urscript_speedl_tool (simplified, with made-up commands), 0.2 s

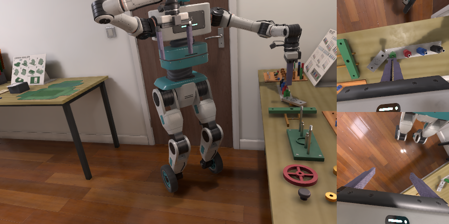R 14 188 1109, 0 100 0, 91 0 42, 128. L 578 434 1234, 0 100 0, 30 0 96, 5. Base. Camera 1264, -5 39 92, 99 13 0

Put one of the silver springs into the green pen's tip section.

right: speedl(in_tool([0.000, 0.000, 0.000, 0.00, 0.00, 0.00]), a=5)
right: rq_move(0)
left: speedl(in_tool([0.000, -0.001, 0.007, 0.00, 0.00, 0.04]), a=5)
left: rq_move(255)
set_base([0.000, 0.000, 0.00])
